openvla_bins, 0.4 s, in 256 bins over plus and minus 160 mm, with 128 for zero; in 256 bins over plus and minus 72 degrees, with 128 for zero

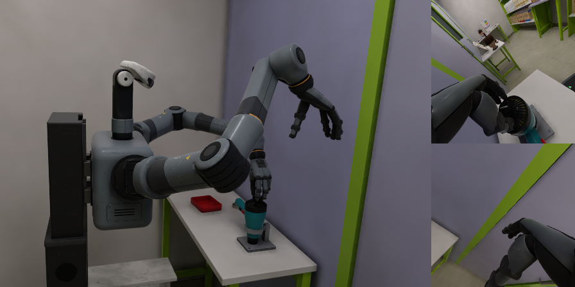R 268 -27 1074, -6 97 22, 95 -1 31, 96, tips 17 -13 122, 29 106 123, 6 107 125, -18 107 121. L 157 196 1486, -6 97 23, -29 -24 93, 41, tips 17 -18 123, 26 -76 124, 6 -76 124, -13 -40 66. Base. Camera 717, 6 -97 -22

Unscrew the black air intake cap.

128 128 128 128 128 128 255 128 128 128 128 128 128 128 128 128 128 128 128 128 128 129 123 204 145 110 128 128 128 128 128 128 128 128 128 128 128 128 128 128 128
